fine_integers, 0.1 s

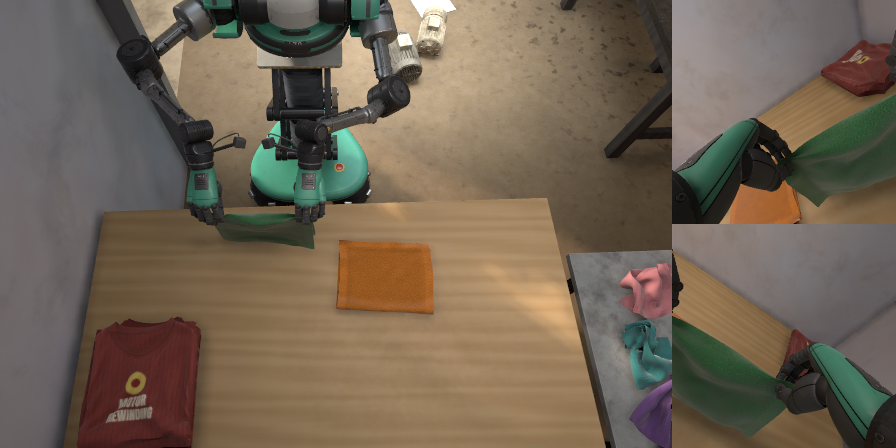R 674 -184 1048, 17 9 -98, 98 0 17, 2, tips 16 43 122, 21 60 125, 4 60 125, -13 56 122, -28 58 109. L 674 26 1046, 16 -9 -98, -99 -1 -16, 4, tips 16 -41 122, 21 -61 125, 4 -60 125, -12 -56 122, -27 -58 109. Base. Camera 1196 107 2176, -40 1 -92, 1 100 0
67448,-18382,104849,21647,21718,2842,178,1622,4334,12175,2111,6028,12489,401,5996,12455,-1264,5626,12174,-2780,5816,10925,67432,2562,104598,-21813,21732,-2819,414,1632,-4137,12223,2055,-6098,12516,430,-6003,12464,-1222,-5584,12182,-2727,-5811,10925,0,0,0

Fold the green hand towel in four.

67378,-18386,104909,21643,21713,2849,0,1649,5162,11857,2066,5214,12195,417,5737,12336,-1260,5657,12155,-2701,5834,10924,67377,2571,104653,-21808,21728,-2828,0,1646,-5142,11814,2019,-5259,12247,448,-5714,12330,-1223,-5575,12183,-2721,-5807,10926,-4,0,-1
